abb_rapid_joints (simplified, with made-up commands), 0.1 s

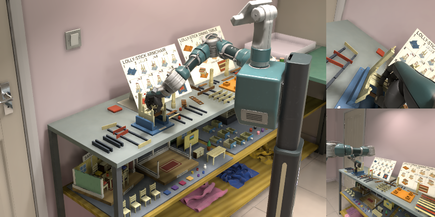R joints 93 37 -108 117 43 -87 111, 542 -91 82, 11 -2 -99, 91 -40 11, 0, tips 17 34 106, 19 55 108, 6 44 64, -10 42 58, -22 41 52. Torso joints 660. Base. Camera -257 1703 1037, 35 -83 -43, -92 -39 1
MoveAbsJ [93.4,37.1,-107.9,116.8,42.8,-87.2,111.2], v10, fine, tool0;
g_MoveTo 0.3;
Set_thumb [17.4,34.2,106.4];
Set_index [19.2,54.7,108.3];
Set_middle [6.5,44.4,64.1];
Set_ring [-10.0,41.9,57.5];
Set_little [-21.7,41.3,51.9];
Set_torso [659.9];
Set_base [0.0,0.0,0.0];

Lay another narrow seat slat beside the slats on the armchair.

MoveAbsJ [92.8,37.0,-108.1,116.4,42.1,-86.8,111.4], v50, fine, tool0;
g_MoveTo 0.0;
Set_thumb [18.1,38.6,104.6];
Set_index [19.8,50.5,106.1];
Set_middle [6.5,44.5,64.1];
Set_ring [-10.4,41.4,58.2];
Set_little [-21.4,41.3,51.8];
